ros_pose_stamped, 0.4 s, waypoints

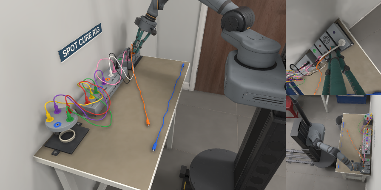R 671 -277 74, 39 24 -89, 6 -97 -24, 16. Base. Camera 234 837 632, 26 -75 -61, -95 -32 -1
pose: {position: {x: 0.6707, y: -0.2768, z: 0.0741}, orientation: {x: -0.972, y: -0.006, z: -0.200, w: 0.123}}
gripper: {position: 0.0158}
base: {forward: 0.0000, left: 0.0000, turn_left: 0.000}

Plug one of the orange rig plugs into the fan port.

pose: {position: {x: 0.6706, y: -0.2769, z: 0.0760}, orientation: {x: -0.972, y: -0.006, z: -0.200, w: 0.123}}
gripper: {position: 0.0308}
base: {forward: 0.0001, left: 0.0000, turn_left: 0.000}
